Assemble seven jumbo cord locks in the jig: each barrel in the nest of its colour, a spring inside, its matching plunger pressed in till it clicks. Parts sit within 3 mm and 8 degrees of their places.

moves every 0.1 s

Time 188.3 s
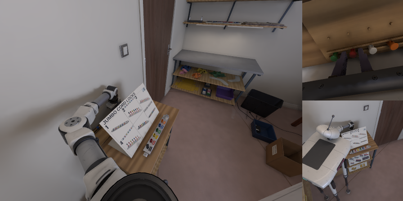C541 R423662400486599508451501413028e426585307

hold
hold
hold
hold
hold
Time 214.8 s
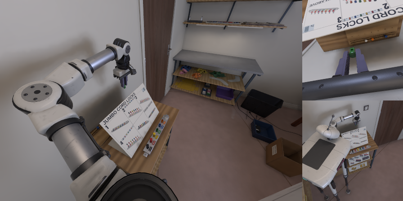C541 R458590388486599509451501413017e429543301

R548505470
R547511471
R545520472
R543527473e499516509
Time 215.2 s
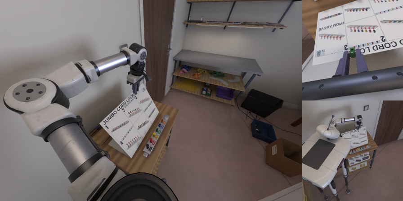C541 R478594375486599509451501413017e430541300

R539534475499500500500e498527514
R535539478e500525514
R531544481
R528546482
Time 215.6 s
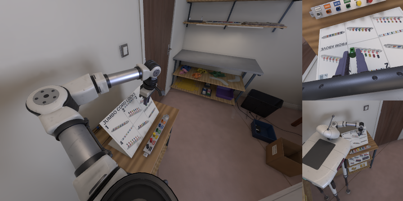C541 R493609365486599508451500413017e430550306

R525548483
R523549484
R522550485
R522550485500500500500
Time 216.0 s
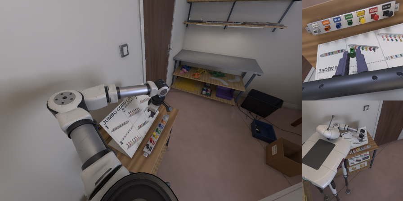C541 R503630358486599508451500413017e433559312

R520548487
R515545490
R510538493
R505529496
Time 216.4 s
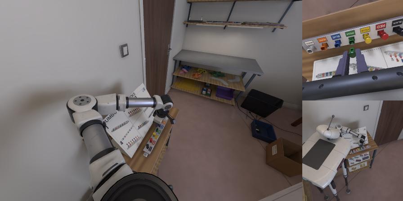C541 R510649353486599508451500413017e437568317

R501515499501500500500
R500505500
hold
hold
R500501500
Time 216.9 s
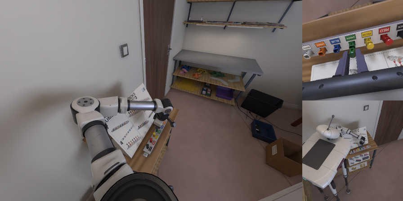C541 R510653353486599509451501413017e437570318

R500502500
R500504500
R500505500
R500506500
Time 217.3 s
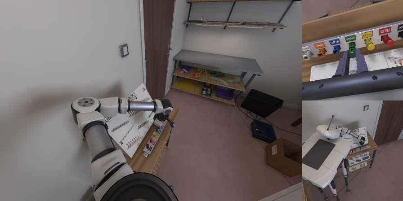C541 R510654353486599509451501413017e437570318

R500506500
R500506500
R500506500
R500506500
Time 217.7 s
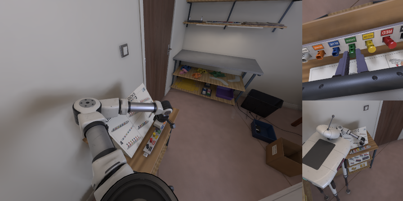C541 R510657353486599508451501413017e438572318

R500506500
R500506500
R500507500
R500509500
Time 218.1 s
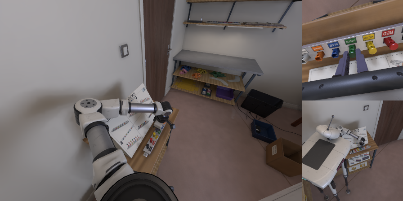C541 R510658353486599509451501413017e438573319

R500510500
R500509499
hold
hold
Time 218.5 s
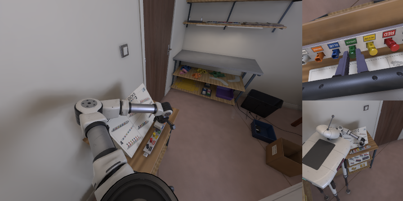C541 R510659353486599509451501413017e438573319

hold
R499504500
R499501500499500500511
R499500500
hold
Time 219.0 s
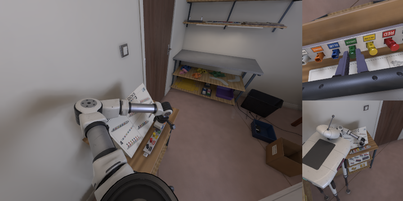C541 R510659353486599509451501413017e438573319

hold
R500500500
hold
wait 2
R500489500e498497498
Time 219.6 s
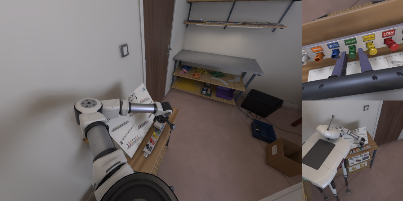C541 R510659353486599508451501413028e438573319

R499477500e496491496
R493465500
R486458499
R478454499
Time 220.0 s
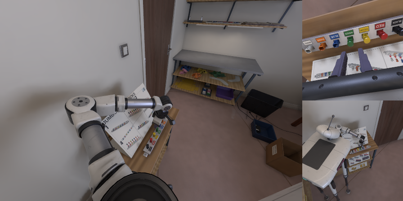C541 R507645353486599509451501413028e434566315

R473453499
R470453499
R468454499
R468454498499500499500
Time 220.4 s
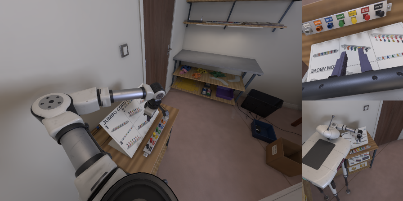C541 R495625352486599509451501413028e426555303

R467455499
R465457500
R462460501e486490471
R458465503
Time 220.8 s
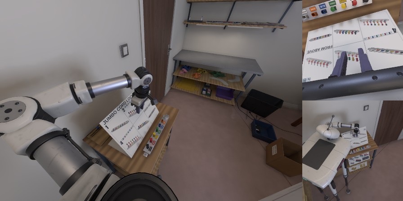C541 R480607352487599509451501413028e419548290

R454469505
R450475506
R448481508
R447489509500499500500
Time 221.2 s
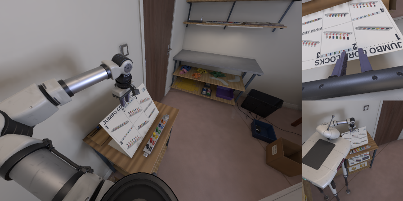C541 R462597355487599509451501413028e414547279

R446494511
R445500511
R446506510
R447513509
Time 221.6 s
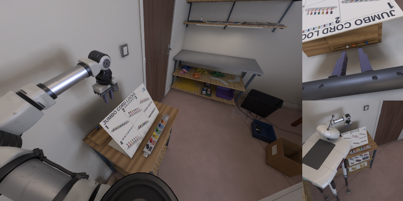C541 R437595360487599508452501412028e411551273

R449519507
R453528504
R459535502500500501500
R466543499
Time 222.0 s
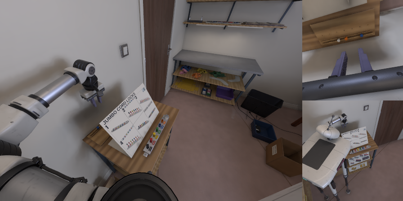C541 R417606362487599508452501412028e408558270

R472547496
R477550495
R480551494
R483552495
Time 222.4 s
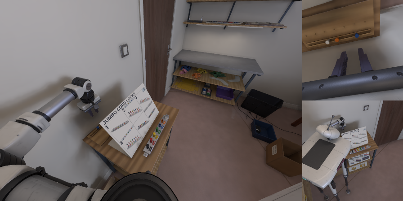C541 R407627361487599508452501412028e405568266

R485552496
R489551496
R492547497
R495539498
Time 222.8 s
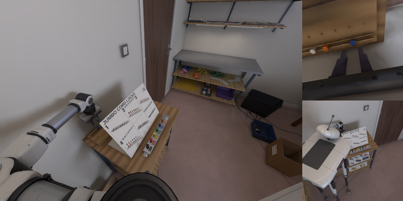C541 R402648359487599509452501412028e405579265

R498529499e501518503
R500516500
hold
hold
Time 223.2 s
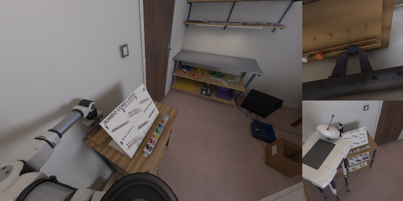C541 R401657359487599509452501412028e405584265

hold
R500504500
R500508501
R500511501499500500500
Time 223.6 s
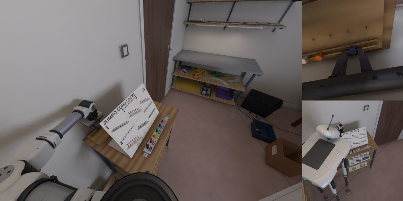C541 R401659359487599509452501412028e405585266

R500510500
R500507500
R500504500
hold
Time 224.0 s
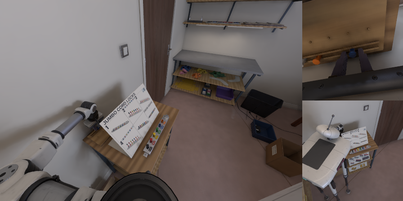C541 R401662359487599508452501412028e405586267

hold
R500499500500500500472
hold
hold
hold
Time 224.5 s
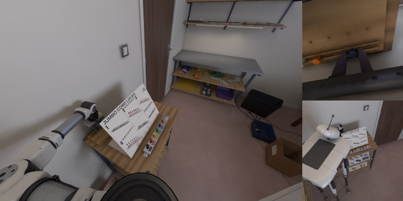C541 R401662359487599508452501412028e405586267

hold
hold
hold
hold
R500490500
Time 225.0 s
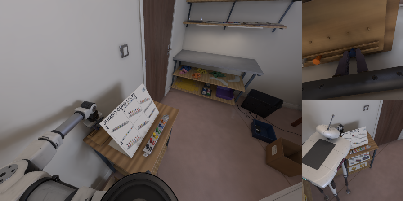C541 R401662359487599508452501412017e405586266

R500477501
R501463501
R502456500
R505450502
